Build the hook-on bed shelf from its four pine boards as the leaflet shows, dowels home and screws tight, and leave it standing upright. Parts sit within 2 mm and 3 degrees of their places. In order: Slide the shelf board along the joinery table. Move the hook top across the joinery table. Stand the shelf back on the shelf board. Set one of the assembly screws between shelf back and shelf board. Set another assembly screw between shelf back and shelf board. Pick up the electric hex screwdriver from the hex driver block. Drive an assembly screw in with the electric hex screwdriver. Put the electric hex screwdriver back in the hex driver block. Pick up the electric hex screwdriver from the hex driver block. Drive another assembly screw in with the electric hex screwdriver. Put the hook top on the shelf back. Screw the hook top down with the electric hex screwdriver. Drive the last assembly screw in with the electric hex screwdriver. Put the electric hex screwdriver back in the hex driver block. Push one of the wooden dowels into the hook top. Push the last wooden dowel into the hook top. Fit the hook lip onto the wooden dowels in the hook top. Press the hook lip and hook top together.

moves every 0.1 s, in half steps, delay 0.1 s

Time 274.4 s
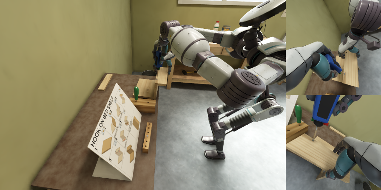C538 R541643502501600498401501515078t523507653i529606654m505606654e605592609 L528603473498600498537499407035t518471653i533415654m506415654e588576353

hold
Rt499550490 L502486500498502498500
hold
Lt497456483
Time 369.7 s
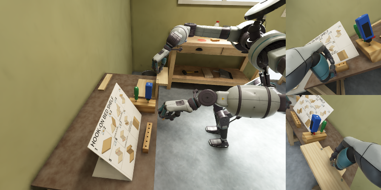C538 R531636493501600499407500462000t520550652i530565655m506563654e610587605 L531650382463593501593537505000t524454634i528432637m509444578e681586347

L530508493513494515500e563644508
L531508489514492517500e562626517
L537508485518490520500
L542510476522490524500
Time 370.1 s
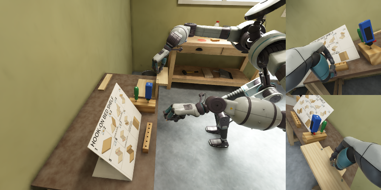C538 R531636493501600500407500462000t520550652i530565655m506563654e610587605 L538651380450586510586548516000t524454634i528432637m509444578e699623349

L542512472525490528500
L538514473527490528500
L534514479527490528500
L531514485527492528500
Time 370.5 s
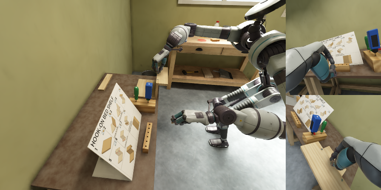C538 R531636493501600500407500462000t520550652i530565655m506563654e610587605 L544652376436574519576558530000t524453634i528432637m509444578e710642357

L528514496525492528500
L522514502527492528500
L519516512527494528500
L518516520527496530500
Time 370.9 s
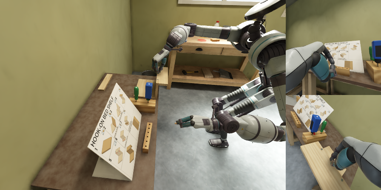C538 R531636493501600500407500462000t520550652i530565655m506563654e610587605 L549654376421555528561564546000t524453634i528432637m509444578e719664371

L515516529527496530500
L511516535527496528500
L508516541527498528500
L506516546527498530500
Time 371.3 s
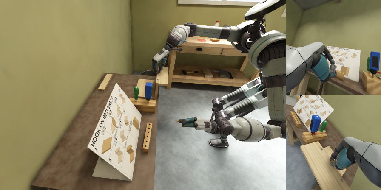C538 R531636493501600500407500462000t520550652i530565655m506563654e610587605 L552656382411532534546565560000t524453634i528432637m509444578e722681389

L506518548527498530500
Rt501501499 L508516549527500530500
L509514551525502530500
L507512556525502528500
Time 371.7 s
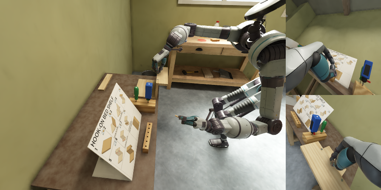C538 R531636493501600500407501462000t520550652i530564655m506563654e610587605 L554658394407503537531560573000t524453634i528432637m509444578e721695412

Rt501502500 L507514560527502528500
L508512564527502530500t505476484i506525480
L508512566525502530500t505475484
L506510568525504530500t505474483i506526479
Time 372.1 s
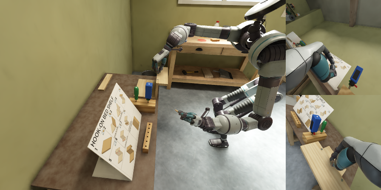C538 R531636493501600500407501462000t520550652i530564655m506563654e610587605 L555659406409479536521552583000t524454634i527432637m509444578e719700423

L506510570525506530500
L506508572523506530500
L505508574523504530500
L505508574523504530500e468512545
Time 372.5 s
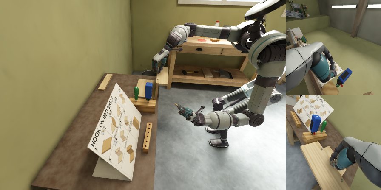C538 R531636493501600500407501462000t520550652i530564655m506563654e610587605 L557660420417454533514541590000t524453634i527432637m509444578e715704435

L503506576523506530500e464506519
L501506574523506530500e456500498
L501504574523506532500e447498493
L499504576521508532500e439496493
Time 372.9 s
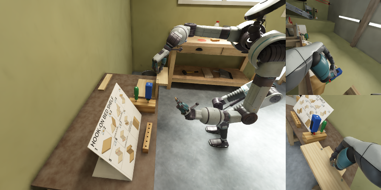C538 R531636493501600500407500462000t520550652i530564655m506563654e610587605 L559660436431432526509527596000t524453634i527432637m509444578e708706442

L497500579521508530500e431494496
L495498579521506530500e424492501
L495500579521506532500e416490507
L495498579519508532500e411486514
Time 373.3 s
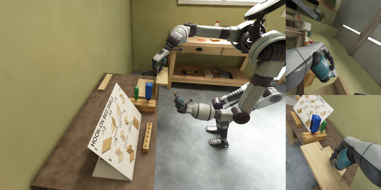C538 R531636493501600500407500462000t520550652i530564655m506563654e610587605 L559660454452414514509512599000t524453634i527432637m509444578e690705443

L493496579519508532500e409482518
L491496579519506530500e406480530
L481496576519506530500e408480554
L468494569516506527500e414478572
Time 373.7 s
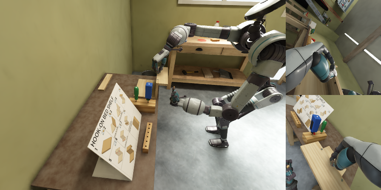C538 R531636493501600500407501462000t520550652i530564655m506563654e610587605 L559659468470405504512501599000t524453634i527432637m509444578e676702447

L454492550512504517500
L448492529505502508500
L451494510
L458496506
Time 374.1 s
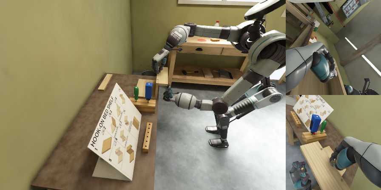C538 R531636493501600500407500462000t520550652i530564655m506563654e610587605 L549658477481402498514495599000t524453634i527432637m509444578e657696461

L470498503
L482498504t504476485i506525480
Lt503479488i505522483m500500499
Lt503483491i504519486m500499497
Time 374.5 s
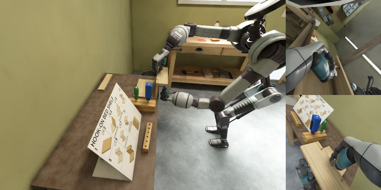C538 R531636493501600500407500462000t520550652i530564655m506563654e610587605 L544658478481402498514496599000t524453634i527432637m509444578e653694463

Lt502487493i503515489m500499498
Lt502488494i503514490
Lm500501502
R500504500
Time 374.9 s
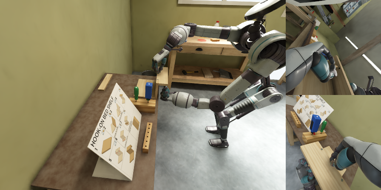C538 R531636493501600500407500462000t520550652i530564655m506563654e610587605 L545658478481402498514495599000t524454634i528432636m509443576e654694463

R500508500
R500512500
R500514500
R500514500
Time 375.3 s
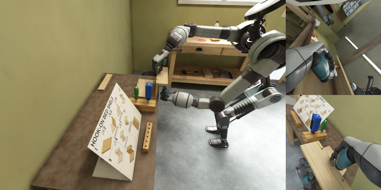C538 R531638493501600500407500462000t520550652i530564655m506563654e610588605 L545658478481402498514496599000t524454634i527433636m509444578e654694463

R500514500
R500516502t502511496i500493497m500497499
R500522500t504528488i499481492m501491496
R498524500t507542478i498471485m501486493
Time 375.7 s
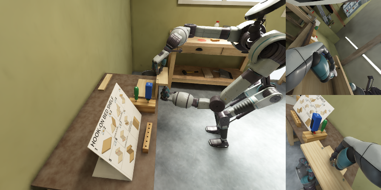C538 R531639493500600499407500462000t520551652i531563654m506563653e610589605 L545657478481402498514496599000t524454634i527433636m509444578e654694463

R496526500t508542477i496473485m501487493
R496528500i494477487
Rt509532483i497480489m503491495
Rt508529485i498482490m503492495
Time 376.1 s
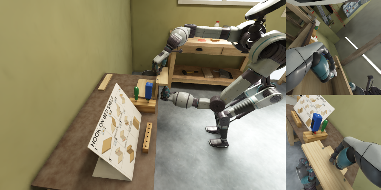C538 R532639492500600499407500462000t517557650i531559653m504561653e610589605 L545657477481402498514496599000t524454634i527433636m509444578e654694463

Rt508528486
Rt510535481i498477487m503489494
Rt510537479i498476486m503487493
L496502500
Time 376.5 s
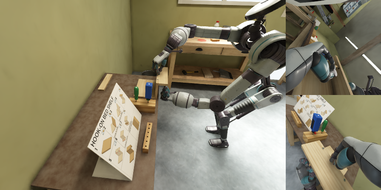C538 R531639493500600499407500462000t518556650i530559653m507563653e610589605 L545657478481402498514496599000t524454634i527433636m509444578e654694463

L498498502498500500500
L500494504
L501492506496500498500
L501494506496500498500
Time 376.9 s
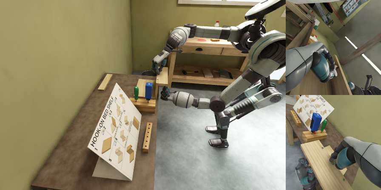C538 R531639493500600499407500462000t519556651i531560653m510563653e610589605 L546656478481402499514497599000t524454634i527433636m509444578e654695463

hold
hold
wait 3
L492504499
L492506499
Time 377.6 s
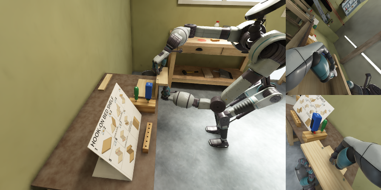C538 R531639493500600499407500462000t519556651i531560653m510563653e610589605 L546655479481402501514498599000t524454634i527433636m509444578e654695462

hold
L496504500
hold
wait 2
L494502499
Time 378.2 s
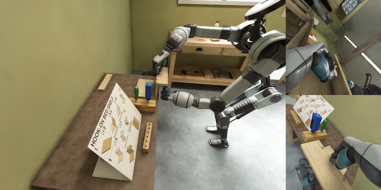C538 R531639493500600499407500462000t519556651i531560653m510563653e610589605 L545655479481402501514498599000t524454634i527433636m509444578e654695462

L494500497
L492496497
L492496497
L492496497
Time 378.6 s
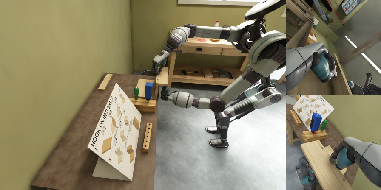C538 R531639493500600499407500462000t519556651i531560653m510563653e610589605 L545654479481402501514498599000t524454634i527433636m509444578e653694462

L493498495
L494498497
L494498499
L494496501
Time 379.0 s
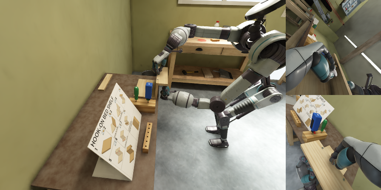C538 R531639493500600499407500462000t519556651i531560653m510563653e610589605 L544653478481402501514498599000t524454634i527433636m509444578e653694462

hold
L496500498
Lt502486493i503516489m500500501
Lt503483491i504518487
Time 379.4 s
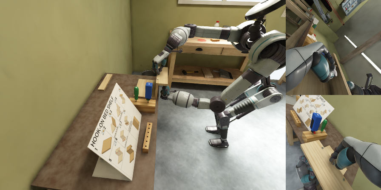C538 R531639493500600499407500462000t519556651i531560653m510564653e610589605 L544652478481402501514498599000t525454634i528433636m509444578e653694462

Lt503480489i504520485
L496502500t503478487i504523483
Lt504474485i506525480
Lt504474484i506526479
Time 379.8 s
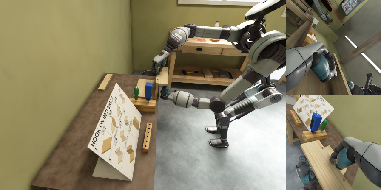C538 R531639493500600499407500462000t519556651i531560653m510564653e610589605 L544652478481402501514498599000t524454634i528433636m509444579e653694461

L496500500
L494498501
L494496501
L494494501
L494492501
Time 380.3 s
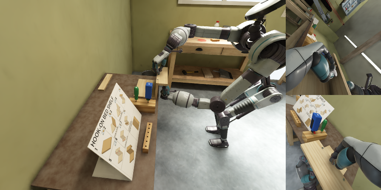C538 R531639493500600499407500462000t519556651i531560653m510563653e610589605 L544652478481402501514498599000t524454634i527433636m509444579e653694461

L494490501
L494488501
L494484501
L496482500
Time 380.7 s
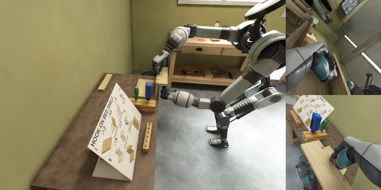C538 R531639493500600499407500462000t519556651i531560653m510564653e610589605 L544651478480402501514498599000t524454634i527433636m509444579e654694461

L496482500
L496482502
L496482502t504473482i506525481
hold
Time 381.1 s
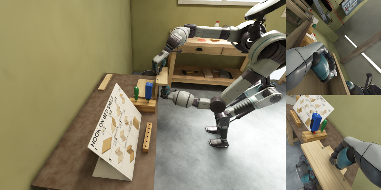C538 R531639493500600499407500462000t519556651i531560653m510563653e610589605 L544650478481402501514498599000t524454634i527432636m509444579e654694461

hold
L496484502
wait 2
L498486502
L498490502
L496494502
L496498502
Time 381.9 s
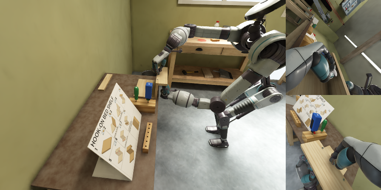C538 R531639493500600499407500462000t519556651i531560653m510564653e610589605 L544650478481402501514498599000t524454633i527432636m509444579e654694461

L496504502
L496508500
L496510500
L496512500
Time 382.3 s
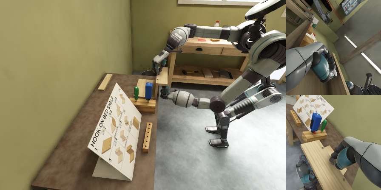C538 R531639493499600499407499462000t519556651i531560653m510564653e610589605 L544650478481402501514498599000t524453634i527432636m509444579e653694461

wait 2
Lt502486492i503514491
Lt500501500i500501500
Li500499500
Lt500501500
Lt500502500i500498500
Lt500502500
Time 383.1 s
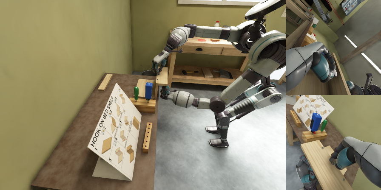C538 R531639493500600499407499462000t519556651i531560653m510564653e610589605 L544651478481402501514498599000t524454634i527431636m509444579e653694462

Lt500505500i499495500m500500501
Lt500505500i499493499m500501506
Lm500502509
Lt500501499i500497499m500502509
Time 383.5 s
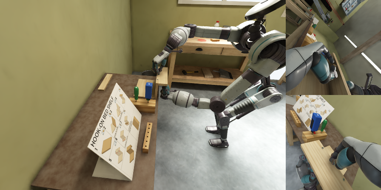C538 R531639493500600499407499462000t519556651i531560653m510564653e610589605 L544651478481402501514498599003t524459634i527425636m509445582e653694462

Lm500500507
Lm500500505
L496508500
L496518500m500500502e495498494
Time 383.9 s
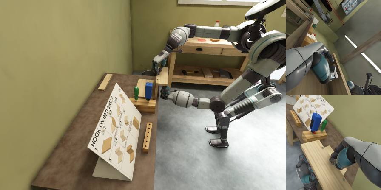C538 R531639493500600499407499462000t519556651i531560653m510564653e610589605 L544651478481402501514498599004t524459633i527424635m509446591e653694462

L496524500e496498496
L496526498
L498520500
L496512500
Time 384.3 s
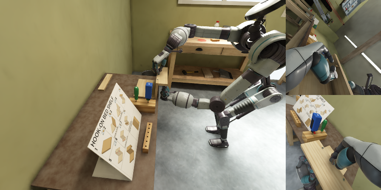C538 R531639493500600499407499462000t519556651i531560653m510564653e610589605 L544655478481402501514498599004t524459633i527424635m509446593e653694461

hold
hold
L498504498
hold
hold
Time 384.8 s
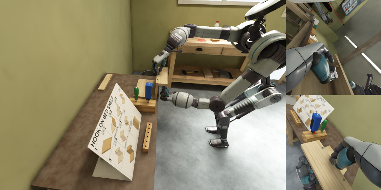C538 R531639493500600499407499462000t519556651i531560653m510564653e610589605 L544656478481402501514498599004t524459633i527424635m509446593e653694462

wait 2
R498522502 L508506497
R498514502 L524508496
R498496500 L547510490
R496478502500502498500e500480500 L565506482498504496500
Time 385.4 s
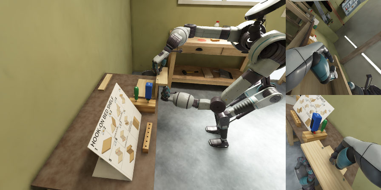C538 R531639493500600500407500462000t519556651i531560653m510564654e610589605 L548657477481402501514498599004t524459633i527424635m509446593e658697459

R487462515500506500500 L565490466495512488500
R475456532500510502500 L554468451492520481500
R457480554500516502500 L537456446490524477500
R442512569500522504500 L521456448490526475500
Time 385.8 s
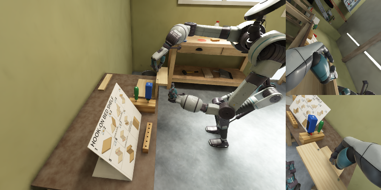C538 R527631498500600500405500467000t519556651i531560653m510564654e611585607 L560653470471405507524500597004t524459633i527424635m509446593e678702441

R435528578498526504500e508510519 L510456453488526475500e565486390
R433528580498526504500t507535480i498477487m496486492e506508518 L506454459488526475500e554476389
R435524580501524506500t506528485i498481490m496489494e503510512 L505452463488528475500
R436526576501524506500t505521489i499486493m498491496e503514508 L505454465488528477500
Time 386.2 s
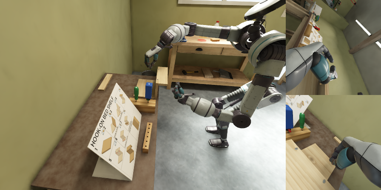C538 R513637514497600499401497485000t517557650i530560653m505564654e612587610 L561643461457412521543501590004t524459633i527424635m509446593e690698419

R436524576501526506500t506513493i501491496m502495498e500512502 L501454470486528479500
R434524576501526506500t503506496i500496498m501498499e500510500 L498454476486530477500
R442524567501522506500t500496500i497505502m500500501 L498456480486530477500
R453520556500518504500t500490503i499508503m500502501 L501456484486530479500
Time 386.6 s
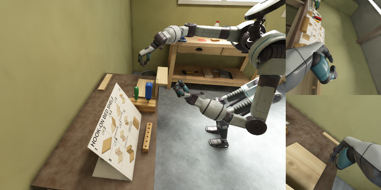C538 R501641528494600500400494501000t519560648i533557652m504564654e612589611 L561635457451421537559501581004t524459633i527424635m509446593e695691403

R469514539500512504500 L499454486484528481500
R480508524502508504500t500491503i501506503m500502501 L499456488482528481500
R491504511i502506503 L499456494482530481500
L498458498482530481500
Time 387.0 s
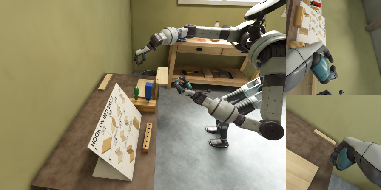C538 R493644538492600501401492511000t517556649i532563654m504566655e612591610 L561626455450433555575499566004t524459633i527424635m509446593e698677384

R500500498500500500500t502506498i499495498m500497499 L498456500482530481500e490392411
Rt504524490i498483492m501491495 L498458504482528483500e486384413
Rt507538480i497473485m502485492 L499458506480528484500e481380423
Ri496478488 L497462508478528484500e482382433
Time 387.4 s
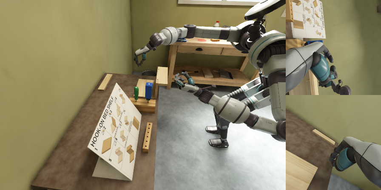C538 R493644538492600501401492512000t519555649i534561654m504564654e612591610 L561617456457447573587496549004t524459633i527424635m509446593e697655365

Rt504521489i497487493m502490495 L497460512478530484500
Rt505514493i502490496m503492497 L495460516478530484500
Rt505509496i505495499m503494498 L496462518479528486500
Rt504502498i505500501m502496499 L496462518477528486500
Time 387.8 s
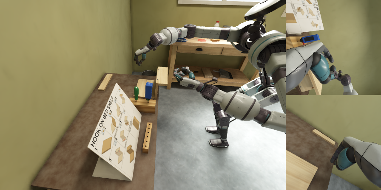C538 R493644538492600501401492512000t515561647i528557651m502565654e612591610 L561610460469464588595491530004t524459633i527424635m509446593e693633354

R500502500t500494501i500507504m501499500 L493464517477528486500e488548521
Rt498488503i500510504m500501501 L491466513477526486500e472540523
L491466511477526486500e459504510
L489464509475526486500
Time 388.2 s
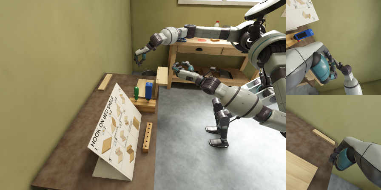C538 R493644538492600501401492512000t518559647i533558653m504565655e612591610 L561603464485481597598484512004t524459633i527424635m509446593e689637356

L489466509475526486500
Rt502514495i498489496m501495497 L491466507475526488500
Rt505531486i497478489m502489493 L490470503477524488500
R500500500t507539479i496473484m502486491 L490476501481520490500
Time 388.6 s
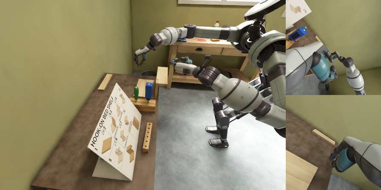C538 R493644538492600501401492512000t517555648i533560654m504564655e612591610 L559596466505501600596474495004t524459633i527424635m509446593e674627356

Rt506529485i501480489m502489494 L494484501485514493500
Rt507521489i504485492m503491495 L496490502490508497500
Rt506514493i506491496m503493497 L498494500
Rt505507496i507495498m502496498
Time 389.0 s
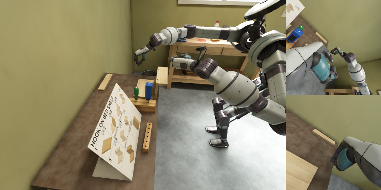C538 R493644538492600501401492512000t513558647i526559653m502565654e612591610 L559594466514510599594469490004t524459633i527424635m509446593e669624356

Rt504500499i507499501m502498500
Rt500493502i501507504m501500501
Rt500490503i500509504m500501501
hold
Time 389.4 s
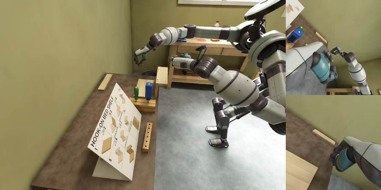C538 R493644538492600501401492512000t517555647i534562655m504566655e612591610 L559593466514510598594469490004t524459633i527424635m509446593e669624356

Rt500502499i499497499m500498499 L502498502
Rt503523491i497483492m501491496 L502496502500502500500
Rt507538481i496473485m502486492 L502496502
Rt506534482m502487492
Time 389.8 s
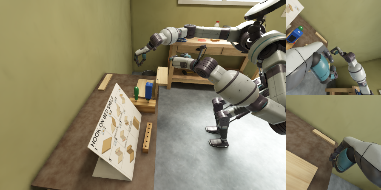C538 R493644538492600501401492512000t517558646i533556652m503564655e612591610 L559593467515510598594469489004t524459633i527424635m509446593e668624357

Rt504522488i499489494m503490494
Rt504515492i502492496m503490495
Rt503511493i505498500m503491497
Rt520516492i506517507m502499501
